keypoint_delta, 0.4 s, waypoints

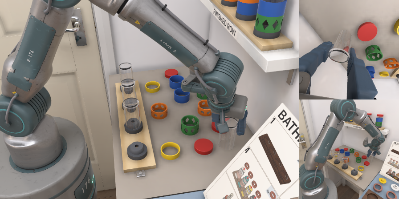R 176 571 638, 15 91 38, -92 -2 40, 47. Camera 639, -3 59 80, 100 5 0

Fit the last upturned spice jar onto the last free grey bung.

R471467496490500504510500496
